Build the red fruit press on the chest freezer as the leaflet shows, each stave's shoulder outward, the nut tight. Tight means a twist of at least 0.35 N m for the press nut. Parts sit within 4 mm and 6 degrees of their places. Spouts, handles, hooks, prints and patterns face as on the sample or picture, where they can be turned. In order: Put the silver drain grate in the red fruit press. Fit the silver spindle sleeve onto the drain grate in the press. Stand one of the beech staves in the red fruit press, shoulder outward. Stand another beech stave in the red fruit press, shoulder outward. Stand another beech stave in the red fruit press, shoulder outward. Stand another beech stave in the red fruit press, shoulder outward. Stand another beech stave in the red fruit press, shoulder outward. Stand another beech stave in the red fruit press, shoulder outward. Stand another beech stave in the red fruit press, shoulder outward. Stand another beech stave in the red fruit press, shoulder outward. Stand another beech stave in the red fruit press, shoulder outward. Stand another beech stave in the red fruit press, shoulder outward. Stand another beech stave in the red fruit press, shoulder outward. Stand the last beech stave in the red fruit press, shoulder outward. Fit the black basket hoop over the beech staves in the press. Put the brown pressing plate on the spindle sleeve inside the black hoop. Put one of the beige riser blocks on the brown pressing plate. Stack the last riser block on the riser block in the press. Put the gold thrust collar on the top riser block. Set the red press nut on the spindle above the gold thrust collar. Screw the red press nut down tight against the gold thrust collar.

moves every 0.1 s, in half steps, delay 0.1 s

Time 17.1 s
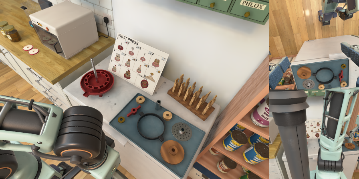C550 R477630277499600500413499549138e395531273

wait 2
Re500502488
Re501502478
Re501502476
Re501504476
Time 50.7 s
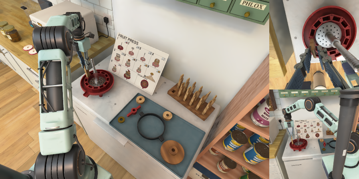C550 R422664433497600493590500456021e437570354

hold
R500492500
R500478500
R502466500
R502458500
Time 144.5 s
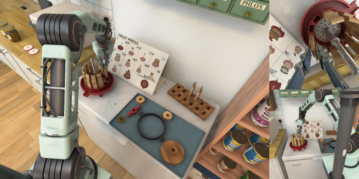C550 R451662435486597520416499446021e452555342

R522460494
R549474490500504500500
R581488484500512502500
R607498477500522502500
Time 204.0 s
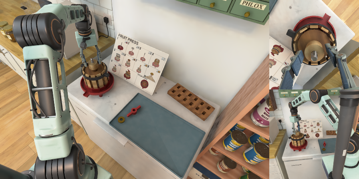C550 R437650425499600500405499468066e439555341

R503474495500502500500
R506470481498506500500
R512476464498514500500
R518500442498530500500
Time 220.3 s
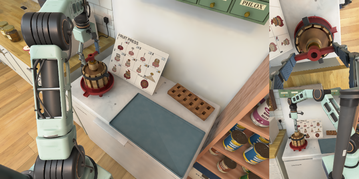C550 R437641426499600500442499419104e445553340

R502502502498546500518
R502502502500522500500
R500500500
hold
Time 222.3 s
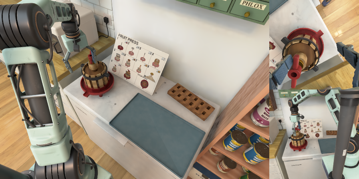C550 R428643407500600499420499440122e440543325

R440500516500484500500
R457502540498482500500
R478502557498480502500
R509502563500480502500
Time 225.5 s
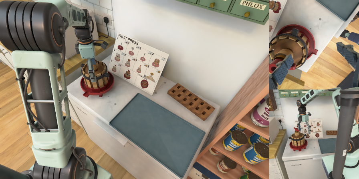C550 R443644399499600499522499402122e451539319

R455502548500480500500
R478502567500480500500
R504502572500482500500
R533502570500482500500
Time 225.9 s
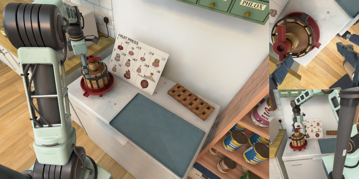C550 R434645408500600498536499407122e449544328

R557502561502482500500
R574502536502482500500
R582500511502482500500
R575500483502482500500
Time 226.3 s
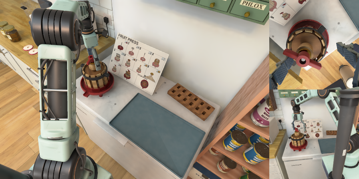C550 R444645420500600498549498413122e454551337

R563500460502482500500
R539500441500482498500
R511500435500484498500
R480500441500486500500
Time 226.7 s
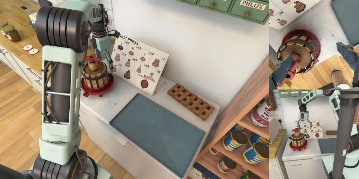C550 R457645412499600499561500420122e460546330

R456500454498486500500
R439502477498488500500
R432502504498492500500
R441502531498494500500
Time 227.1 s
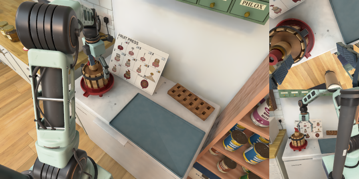C550 R449645403500600499568500427122e457541323

R453502550500496500500
R475502554
R490502549
R485500544e487526534
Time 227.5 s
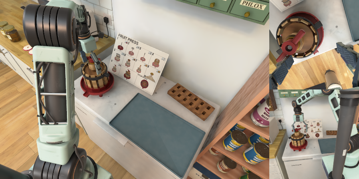C550 R439646412500600498571499429122e454546331

R473500539
R474498536
R489498534
R506496530
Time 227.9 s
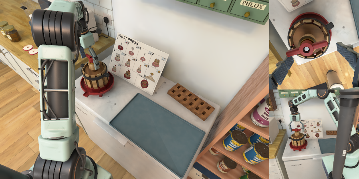C550 R435646421500600498571499429122e452552339

R514496521
R512496511
hold
hold
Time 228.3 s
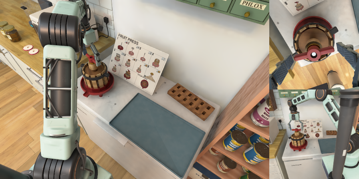C550 R437645425500600499570499429122e452555342

hold
R500498502
R500498502500500500460
R500498500500500500460
R500500500500500500460
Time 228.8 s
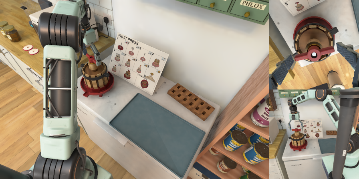C550 R437644426500600499570499429122e452555342

R500500500500500500460
R500500500500500500460
R500500500500500500490
R500500500500500500490
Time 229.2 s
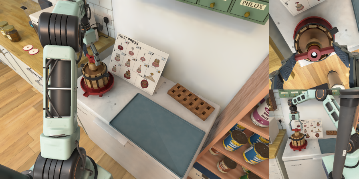C550 R437644426500600499570499429104e452555342

R500500500500500500490
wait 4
R500500500500522500500
R500502500500546500500
R500502500500574500500
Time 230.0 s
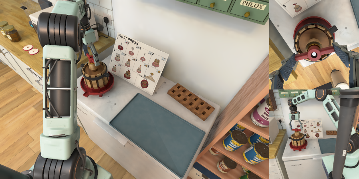C550 R437644426500600499562499421104e452555342

R498502500500594500500
R498502500500586500500
R498502500500568500500
R498502502500556500500
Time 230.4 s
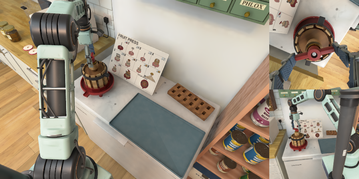C550 R437644426500600499504499400104e449554342

R498502502500552500500
R498500502500550500500
R498500502500550500500
R498500502500550500500
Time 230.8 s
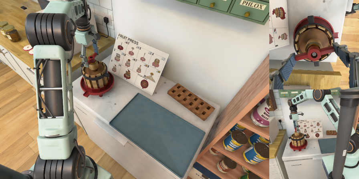C550 R437644426499600499465499406104e446554341

R498500502500550500500
R498500502500548500500
R498500502500550500500
R498500502500550500500
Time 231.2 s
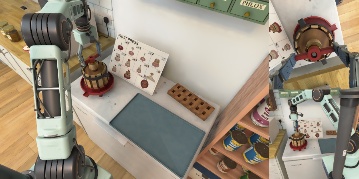C550 R437645426500600499432499427104e444554341

R498500502500550500500
R497500504500550500500
R500500500500496500500
hold
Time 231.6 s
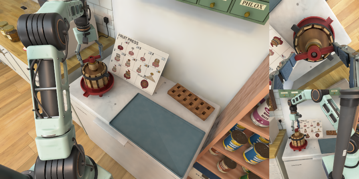C550 R437645426500600499413499451104e442554341

hold
hold
hold
R500500498500496500517
hold
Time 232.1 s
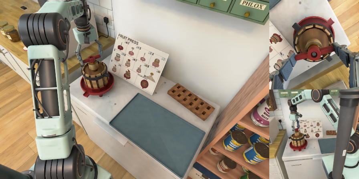C550 R437645426500600499417499444104e443554341

R500500500
hold
hold
R500490500
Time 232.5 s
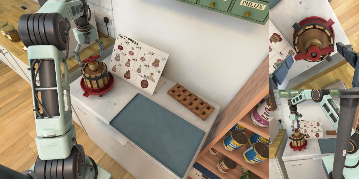C550 R437645426500600499418499443121e443554341

R500478498
R501466484
R503460464
R506456432
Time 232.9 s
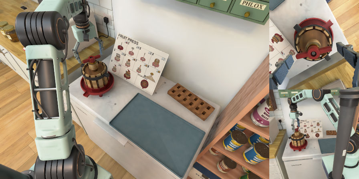C550 R437639423500600499418499443121e443552339

R509456406
R508460400
R509468408
R506478432
